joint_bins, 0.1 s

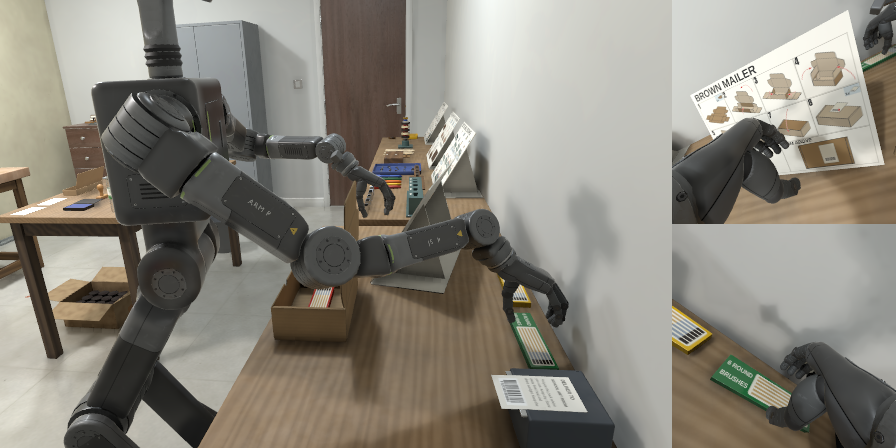R joints 47 5 -32 52 1 -59 41, 670 -154 60, 8 -2 -100, 97 -22 9, 58, tips 15 10 124, 21 83 125, 4 83 126, -13 84 122, -28 86 109. L joints 11 68 -22 116 53 -49 33, 436 317 152, 8 -19 -98, -99 12 -10, 46, tips 15 -16 125, 21 -77 126, 4 -77 125, -13 -78 122, -27 -80 109. Torso joints 378. Base. Camera 241 -933 535, 6 95 -31, 100 -8 -4

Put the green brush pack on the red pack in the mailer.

128 128 128 127 128 129 128 154 128 128 128 128 128 128 128 128 128 128 128 128 128 128 128 128 128 128 128 128 128 128 123 128 128 128 128 128 128 128 128 128 128 128 128 128 128 128 128 128 128 128
